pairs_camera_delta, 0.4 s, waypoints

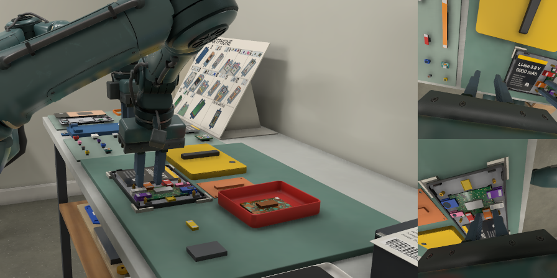R -113 74 913, -13 87 47, -91 9 -41, 24. L -175 -15 1075, -2 97 25, 42 23 -88, 32. Base. Camera 341, 2 -97 -25

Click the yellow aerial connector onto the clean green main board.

R: position x=+28 y=-5 z=-49 rotation rx=-4.7 ry=+0.8 rz=-2.0 | L: position x=+0 y=+0 z=+0 rotation rx=-0.1 ry=+0.0 rz=+0.1 | base forward=+0 left=+0 turn_left=+0.0
